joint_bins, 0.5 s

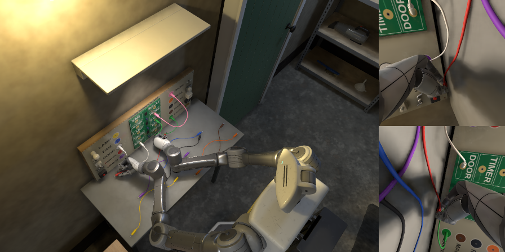R joints 43 3 -51 58 -32 -67 18, 777 -63 34, 44 -74 -51, 86 51 0, 0, tips 16 38 135, 18 60 136, 7 47 72, -11 44 64. L joints 38 24 -51 72 -24 -68 20, 776 265 34, 33 80 -50, -92 38 0, 0, tips 16 -37 135, 18 -60 137, 7 -47 73, -11 -43 65. Torso joints 808. Base. Camera 113 529 1492, 35 -43 -83, -72 -69 6

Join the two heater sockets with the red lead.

112 145 129 201 135 114 99 0 128 128 128 128 128 129 128 128 126 128 129 126 111 152 138 197 138 123 107 0 128 127 127 129 129 127 128 127 125 128 127 126 128 128 128 128
